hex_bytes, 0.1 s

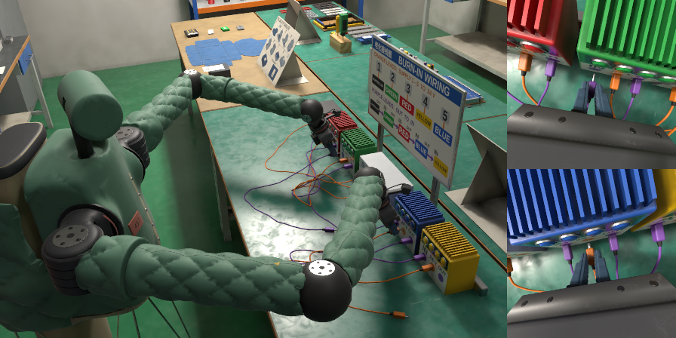R 354 966 1179, 42 90 10, 23 0 -97, 13. L 240 965 1660, 41 91 9, 22 0 -97, 13. Camera 1024, -4 52 85, 100 7 0

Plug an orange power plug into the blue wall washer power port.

80C7F880F800800800FFF8057FC80D800800800FF8
